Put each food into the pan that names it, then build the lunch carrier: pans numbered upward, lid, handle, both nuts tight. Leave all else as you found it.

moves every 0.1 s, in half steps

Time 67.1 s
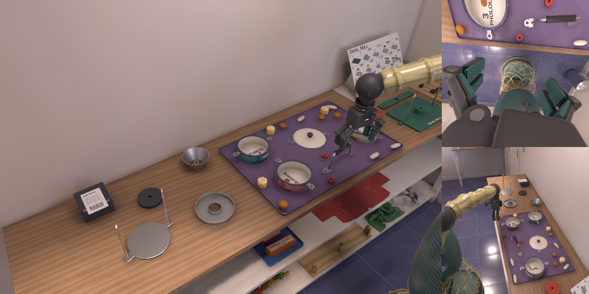C541 R614704493500600500593500536112e731618489

hold
B501500505
B502500517
B504500532
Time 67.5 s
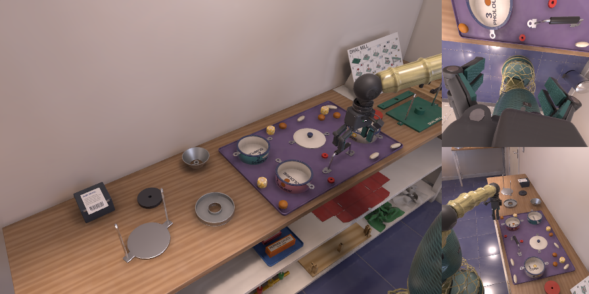C541 R611704491499600500592500539112e729618490

R496500499 B506500546
R496500499 B508500558
B509501566
B510501569
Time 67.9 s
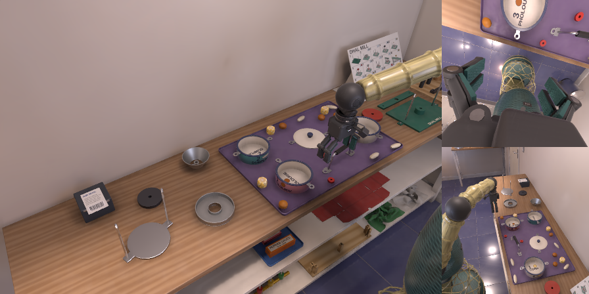C541 R595704479499600500585500553112e710618496

R499500497 B510501566
B509500561
B507500552
R500500500 B505500540
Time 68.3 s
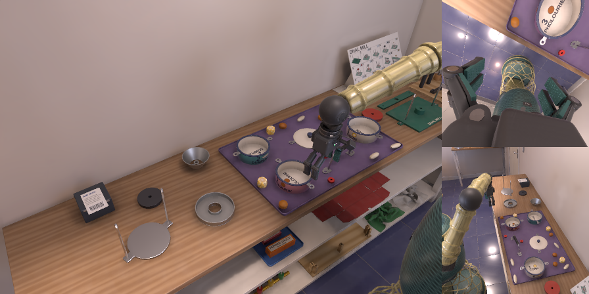C541 R577704459500600500573500569112e688618499

B503500524
R502500501 B502500509
R503498503
hold
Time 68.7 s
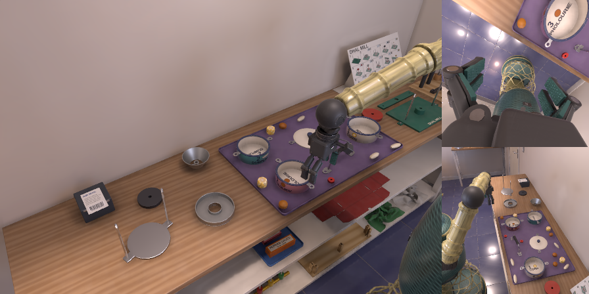C541 R575704457500600500571500571112e683618500

R500500500
hold
hold
R500506517500502500500
R499512538
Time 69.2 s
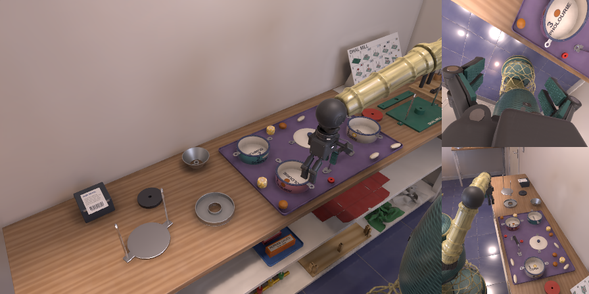C541 R575704458500600500571500570112e684618501

R499520563500504500500
R497526586500508500460e511518542
R498534603500510500460e512524551
R498536614500510500460e511526553
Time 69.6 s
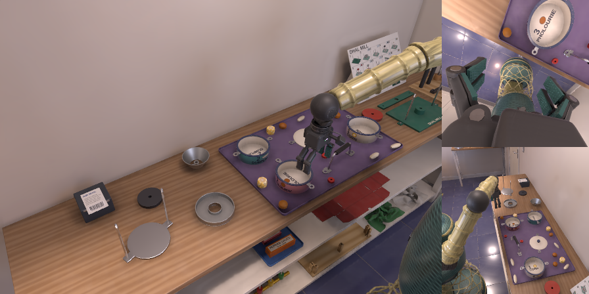C541 R575710476499600500575500566101e686622509

R498536614500510500460e510526550
R498536614502510501474e509526548
R499538612502510501500e507528545
R498538614502508501500e506530544
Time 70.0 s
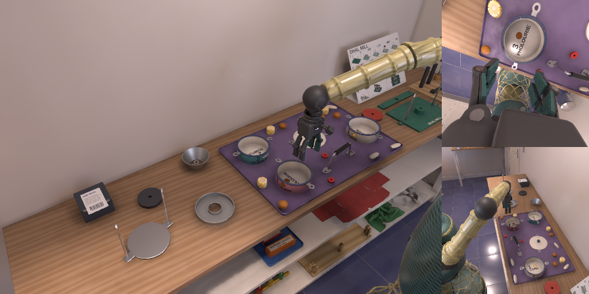C541 R574718501500600500580501561072e688628521

R495536615502508501500e504530542
R496536613500510500500e501532540
R496536613502510501500e501534540
R497536616502510501500e499534540
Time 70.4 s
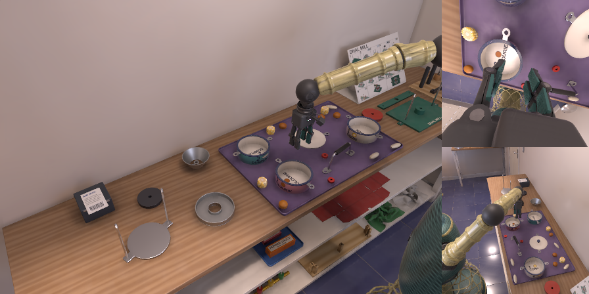C541 R574726527500600499584501555050e689636530

R497536616502510501500e495536538
R496536613502510501500e493538538
R496536613502510501500e490540535
R495536615502510501500e488540534
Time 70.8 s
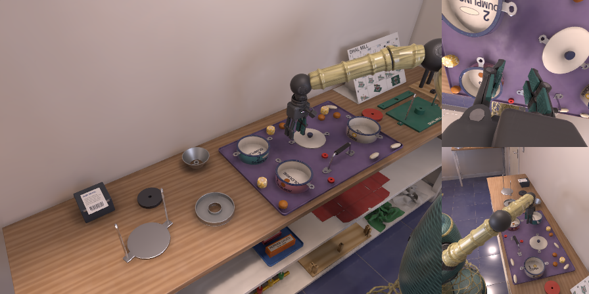C541 R573734552500600499588501548050e688644539

R495536615502510501500e485544535
R496536613502510501500e484546534
R496536613502508501500
R496534613502508501500
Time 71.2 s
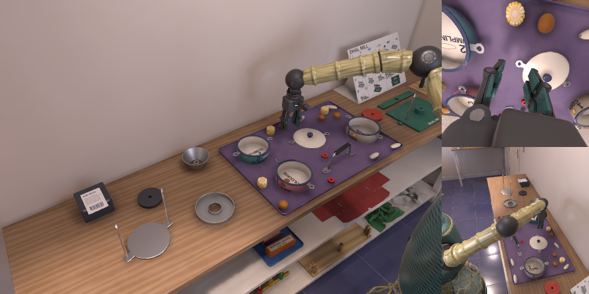C541 R573742578500600499591501542050e684655547

R495532604502510501500
R496528590502508501500
R496520564502506501500e481536517
R497512539e487526512
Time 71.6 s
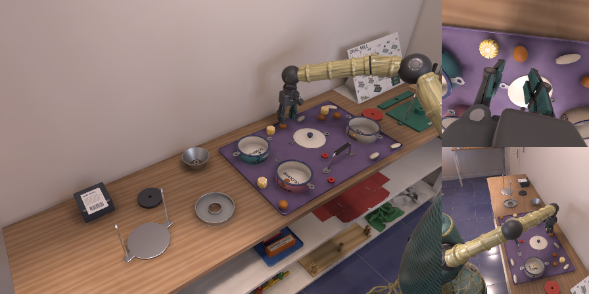C541 R572749598500600499593500536050e680664552

R498504518e494512506
hold
hold
hold
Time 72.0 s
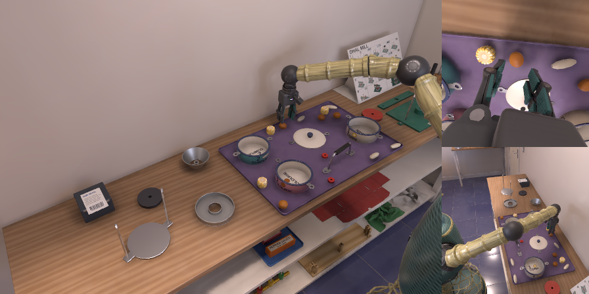C541 R572750600500600500593500536050e679666552

hold
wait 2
R499498497
R497498497
hold
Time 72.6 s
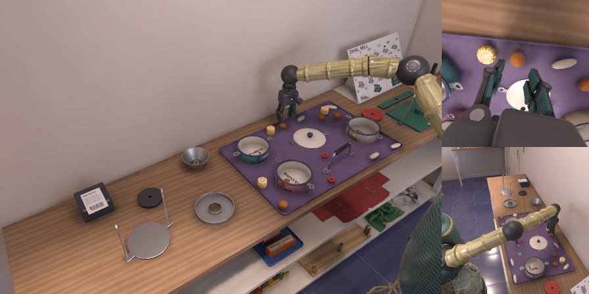C541 R572749600499600500593501536050e679666552

hold
hold
R500514500
R498530499
R498550499501500498500
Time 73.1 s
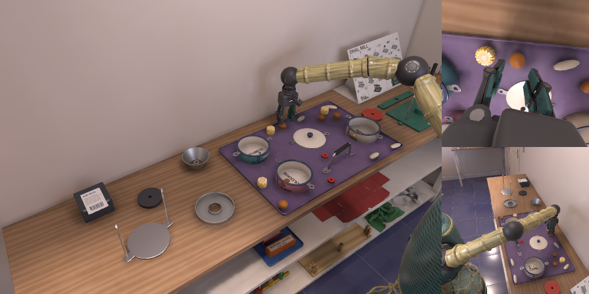C541 R572753600499600500593501536050e678667553

R498558499
R499550497e494522511
R499534497
R500516500
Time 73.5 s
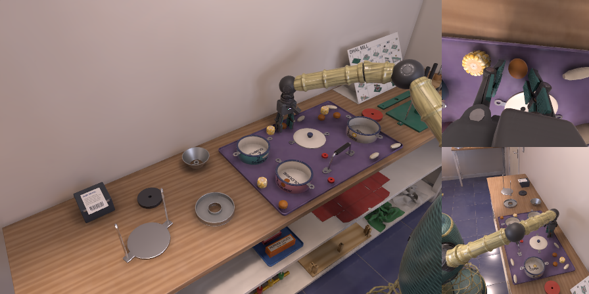C541 R571763600500600500593500536050e677671554

hold
hold
R501498498500500500484
hold
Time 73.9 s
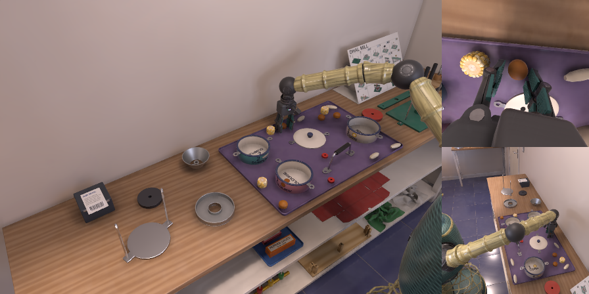C541 R572764600500600500593500536049e677671554

hold
hold
hold
hold
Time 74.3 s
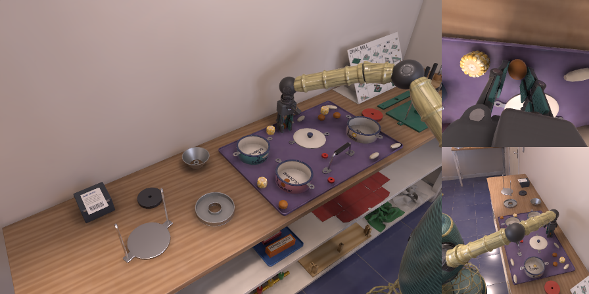C541 R572764600500600500593500536034e677671554

R499482497500500500497
R498462493500500500496
R498440476500502500509
R496428452e516456480
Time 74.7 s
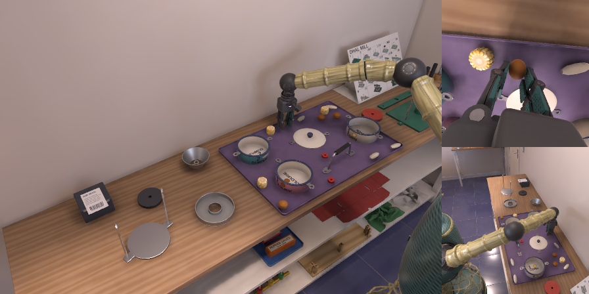C541 R571757598500600500593500536033e677667552

R494438420e517450476
R494460398500502500500e513448469
R492478385e506450466
R491486380498502499500e502454465
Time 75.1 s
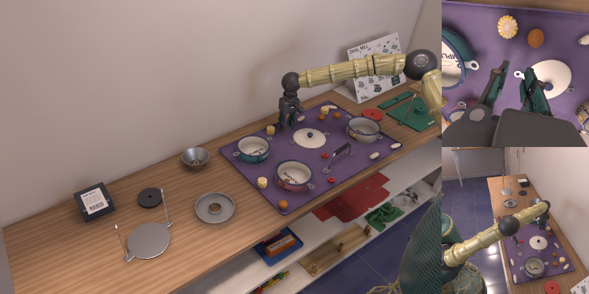C541 R570747577500600501594500535033e680656546

R491488380498504499500e497458465
R491488380e494460464
R491488380498502499500e492460461
R492490378498502499500e489462458
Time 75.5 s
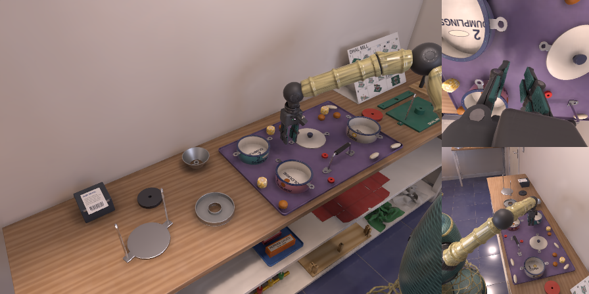C541 R568744551500600500595500533033e679646537

R491490380500504500500e486466457
R491490382e484468456
R492498391498502499500
R493506406
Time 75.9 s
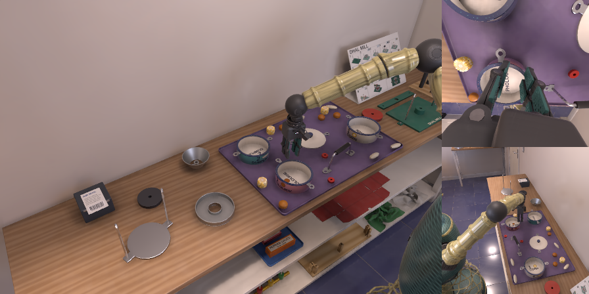C541 R566743525500600501595499531033e676638527

R494516439497502501500
R499520468
R500514489
hold
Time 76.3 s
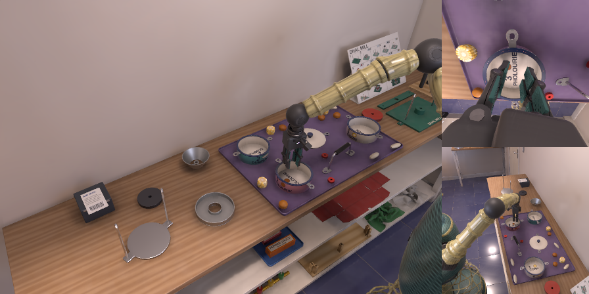C541 R565746516500600500595500530033e673637524

R500500500
hold
hold
hold
hold
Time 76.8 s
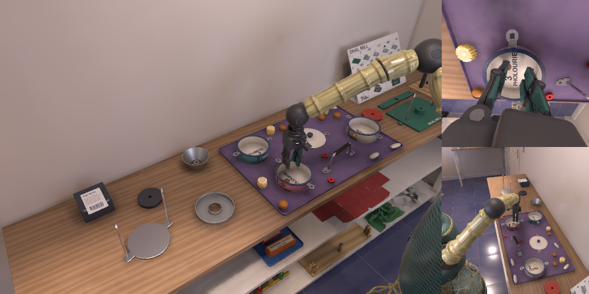C541 R565747516500600500595500530033e673637524

R512500515e511504512
R526500535e526504522
R545500558e546504531
R560500576500500500517e561504538
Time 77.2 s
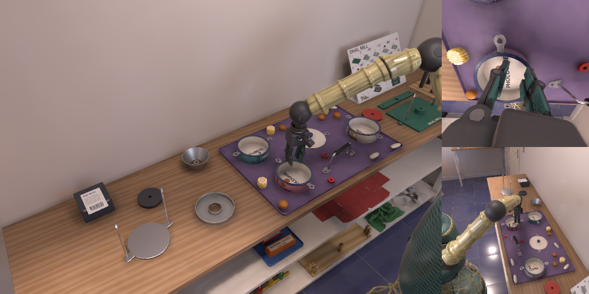C541 R571747523500600500595500530033e679638528

R570500590e572508542
R575502599e576512542
R577502601501502498500e577514540
R577502601e575514539
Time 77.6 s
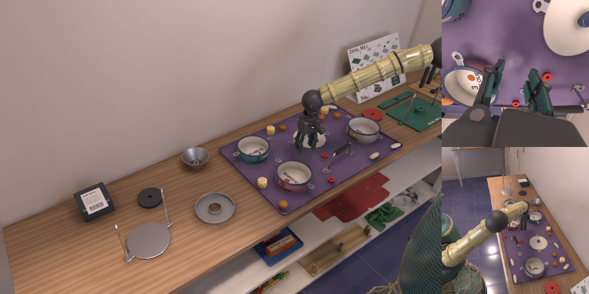C541 R587747544500600500596500529050e696640537

R577502599e577516536
R577502599e575520533
R575500601e572522530
R575500601e569522527
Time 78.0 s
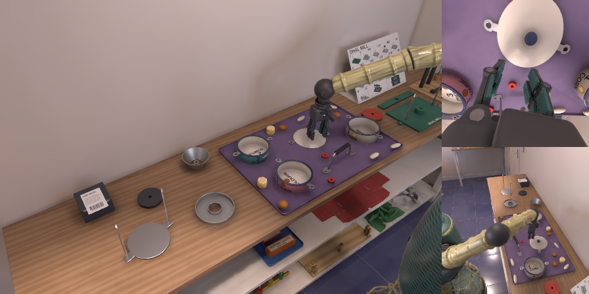C541 R604748566500600500596500529050e713645545

R577502601500502500500e568524524
R577502601e564526523
R577500599e560528521
R575500599e557528520
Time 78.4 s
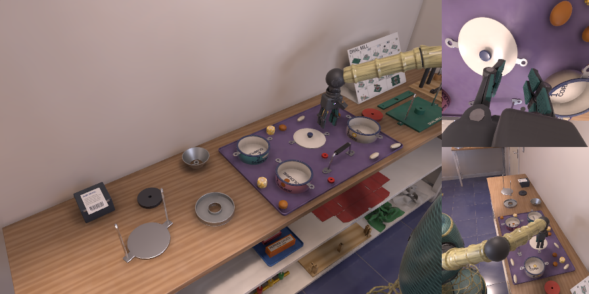C541 R621748589499600499596501528050e728651551

R575500601503502499500e551530518
R575502599e545530516
R571502593e540528514
R562500581e531524513
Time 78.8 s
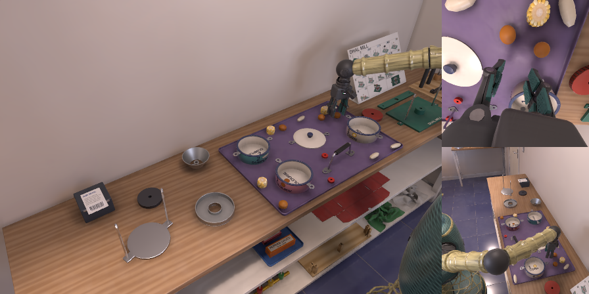C541 R638749610500600499596501528050e739658555

R544498560e520518509
R527498539e511512506
R510498519
hold
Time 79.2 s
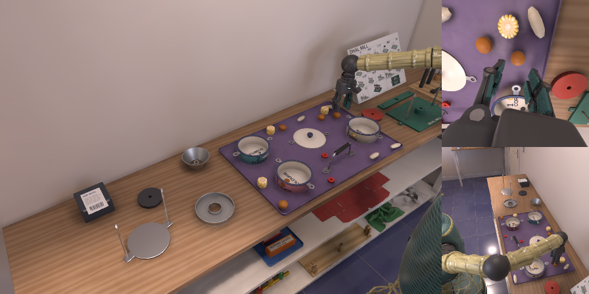C541 R645749620500600499596501528050e742661556

R499498497
hold
hold
R500514500
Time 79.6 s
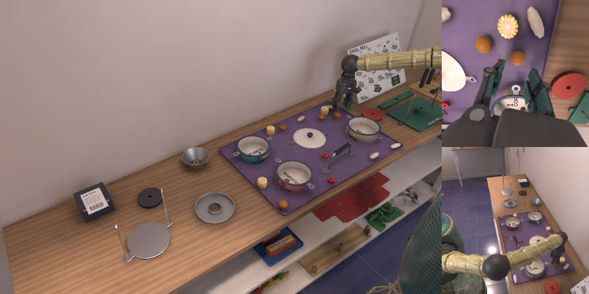C541 R645749620500600500596500528050e742661556

R500532500
R498550499
R498560499e493522514
R500552500e495522513
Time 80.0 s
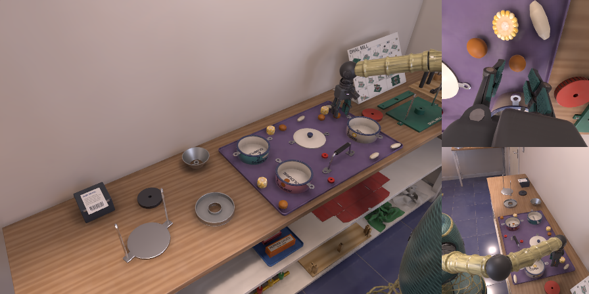C541 R645759620500600500596500528050e740664558

R500536500e497514509
R499516497
hold
hold
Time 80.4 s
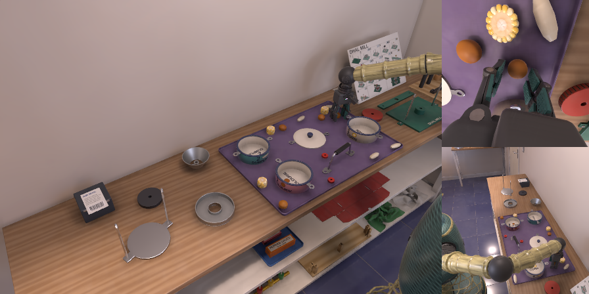C541 R645764620500600500596500528050e740666559

R500498500500500500482
hold
hold
hold
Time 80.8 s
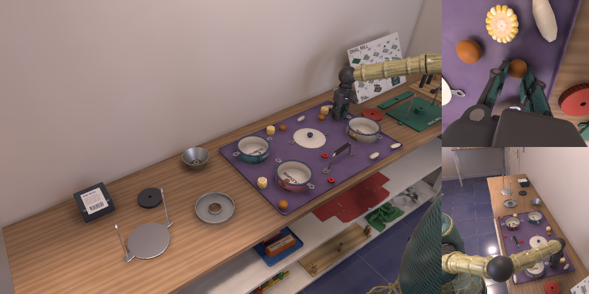C541 R645764620500600500596500528034e740666559

hold
hold
R501480498
R498456495
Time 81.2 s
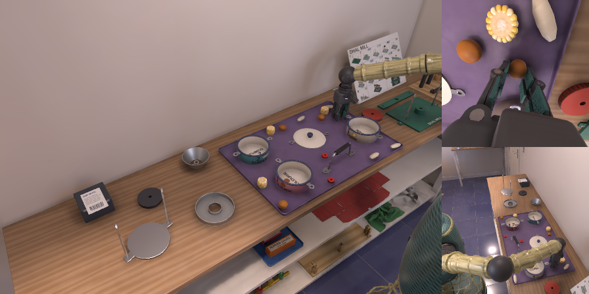C541 R645764620500600500596500528033e740665559

R488428485e503474484
R475416470e499466478
R455428442e483460475
R436454416e470460477
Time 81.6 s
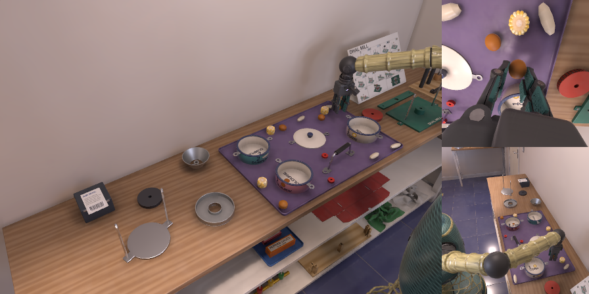C541 R640747613500600500596500528033e739658555

R425478401e459464479
R423496399500498500500e452468481
R423504399e447472483
R423502399e443472482
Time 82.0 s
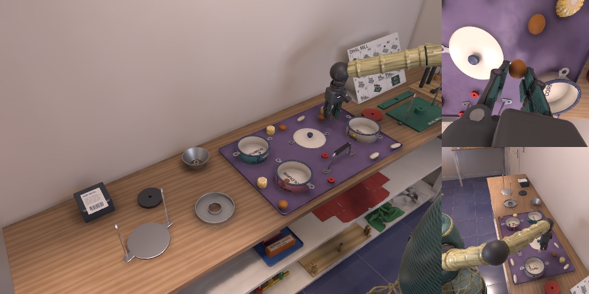C541 R623745592500600501596500528033e729650550

R421502398e439472481
R421502398e435476479
R423504399e432478476
R423504399e430480475
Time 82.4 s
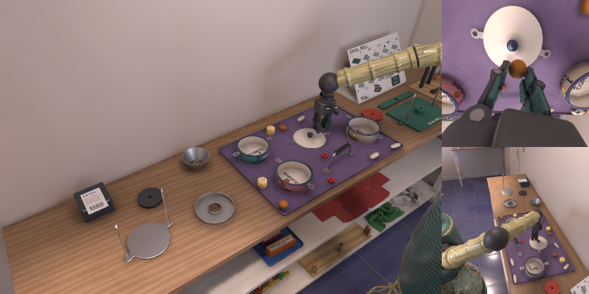C541 R606745570500600501596499528033e715644545

R423502399e427480472
R421502398499498502500e424482469
R421502398e422484468
R423504399e423488466
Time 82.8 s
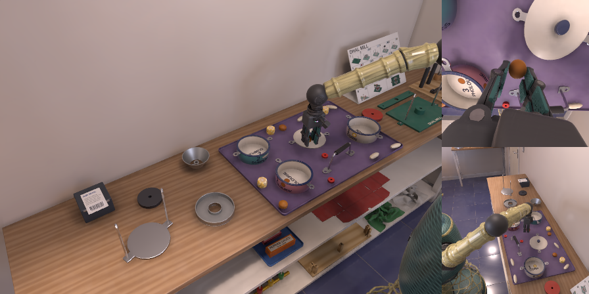C541 R591746550500600501596499529033e698639538

R423504399e420490463
R423502399e421494459
R429500407e427496461
R438502419498498499500
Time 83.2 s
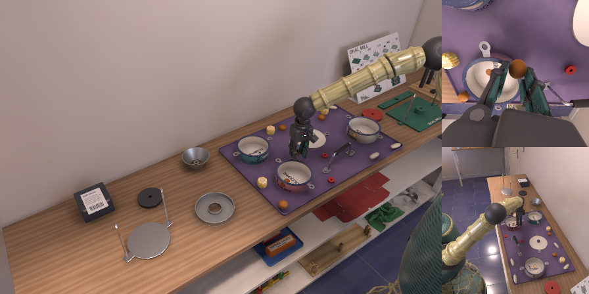C541 R573746526500600501596499529033e680638529

R453502441
R469502461499500502500
R488500481
R498498495
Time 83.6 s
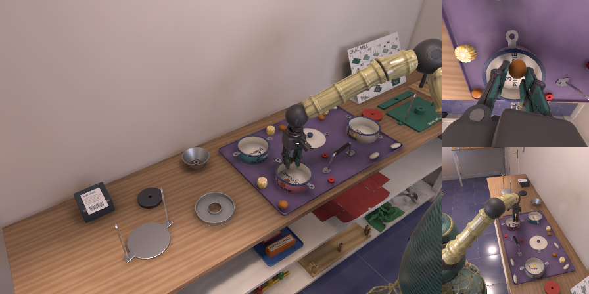C541 R565747516500600500595499530033e672637523

hold
hold
hold
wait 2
R502500501
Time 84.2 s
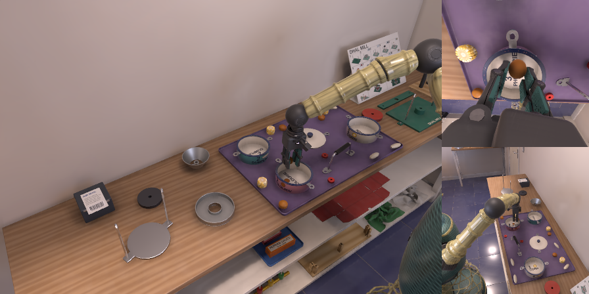C541 R565747516500600500595500530033e673637524

R502500501
hold
R500500500
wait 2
R502516501
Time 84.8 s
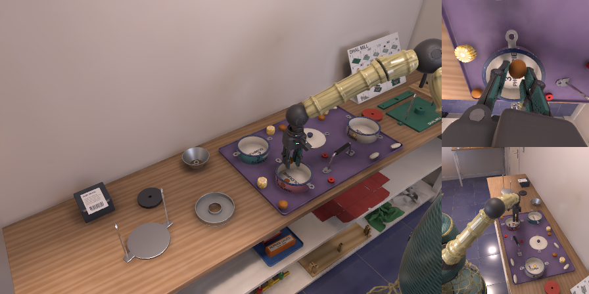C541 R566747516500600500595500530033e673637524

R504534501e492514512
R504552499
R504562499500498500500
R503554499
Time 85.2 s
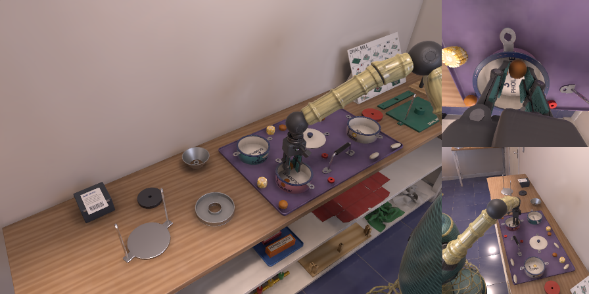C541 R566757517500600500595500531033e670640526

R500538500500500500507
R502518501
hold
R501498498
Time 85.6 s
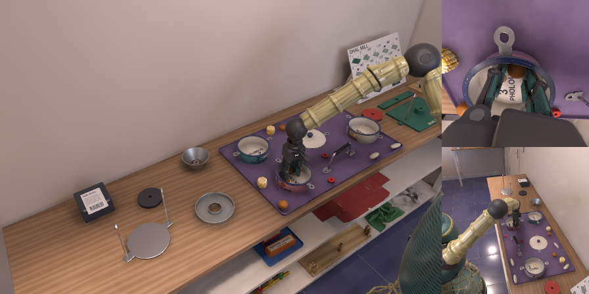C541 R567763517500600500595500531040e668642526

hold
hold
R500500500
hold
hold
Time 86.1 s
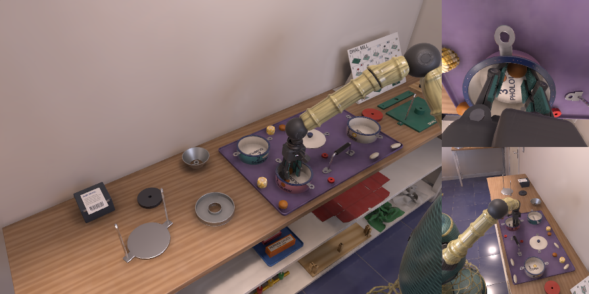C541 R567763517500600500595500531040e668642526

R500480500e511498506
R500456500
R499426502500498500500
R500408511500494500510e537478498
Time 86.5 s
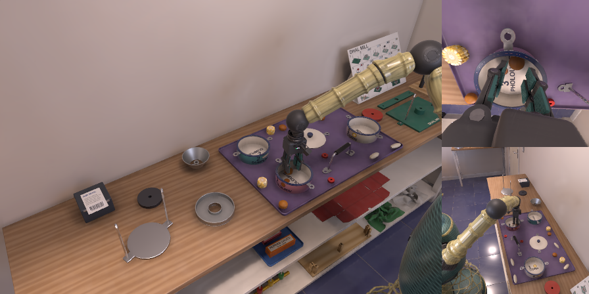C541 R567751517500600500595500532040e671639525

R502422549500472500500e544504531
R507452594500450500500e543532560
R509488620498436499500e537554575
R509508626498430499500e531566579
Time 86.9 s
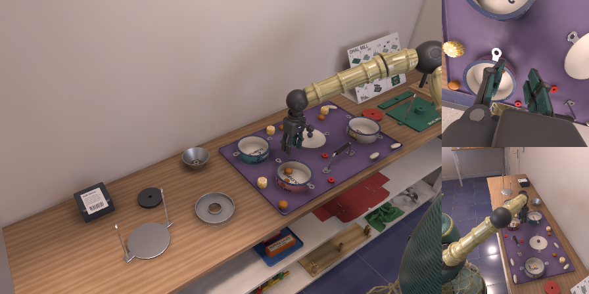C541 R568742537500600499576500565050e681644536

R510516627500430500500e527570573
R510516629500430500500e523568566
R510516629500428500500e518566557
R508516628502428501500e514566551
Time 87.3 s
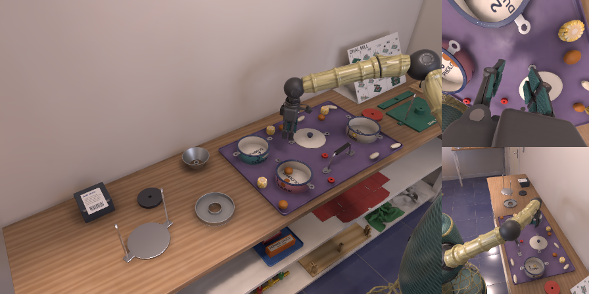C541 R570745566500600499531501595050e686659551

R509516626502430501500e510564544
R509514624502432501500e504560537
R509514618502434501500e499556532
R508514605502442501500e493550525
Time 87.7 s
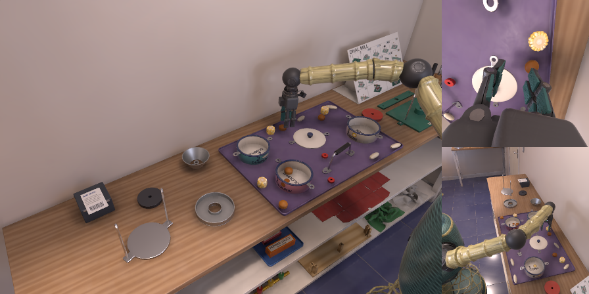C541 R573748592500600499482501598050e687673559

R505510576502456501500
R502506549502472501500
R501502522502486501500
R501500504
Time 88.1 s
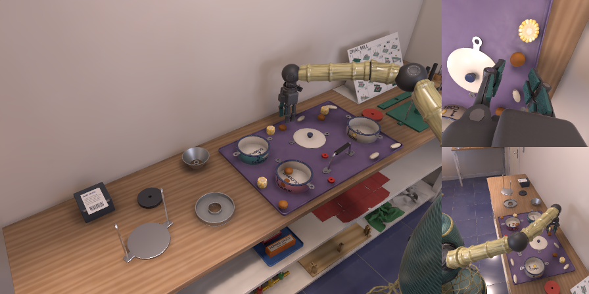C541 R574749601500600500464500593050e686678562

hold
hold
R498500499
hold
hold
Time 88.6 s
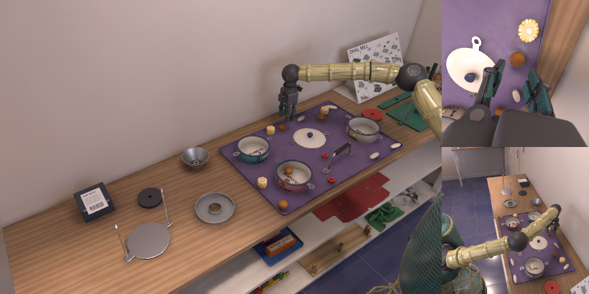C541 R573749602500600500464500593050e686678562

hold
hold
hold
R499498497
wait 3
R499514497
